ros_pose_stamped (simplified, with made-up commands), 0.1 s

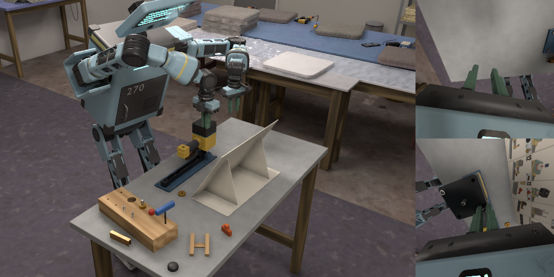R 464 50 199, 0 1 -100, 100 6 1, 8. L 361 338 146, 1 0 -100, -16 -99 0, 29. Base. Camera 1639 -1111 1042, -62 62 -48, 70 71 2
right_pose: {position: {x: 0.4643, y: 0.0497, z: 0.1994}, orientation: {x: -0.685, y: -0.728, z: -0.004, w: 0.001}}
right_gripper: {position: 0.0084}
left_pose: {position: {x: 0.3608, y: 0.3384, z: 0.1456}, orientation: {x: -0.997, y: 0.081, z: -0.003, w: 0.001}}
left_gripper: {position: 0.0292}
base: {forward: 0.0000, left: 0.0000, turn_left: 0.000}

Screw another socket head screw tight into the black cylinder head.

right_pose: {position: {x: 0.4641, y: 0.0507, z: 0.2014}, orientation: {x: -0.686, y: -0.728, z: -0.004, w: 0.001}}
right_gripper: {position: 0.0000}
left_pose: {position: {x: 0.3608, y: 0.3383, z: 0.1458}, orientation: {x: -0.997, y: 0.081, z: -0.003, w: 0.001}}
base: {forward: 0.0001, left: 0.0001, turn_left: 0.000}
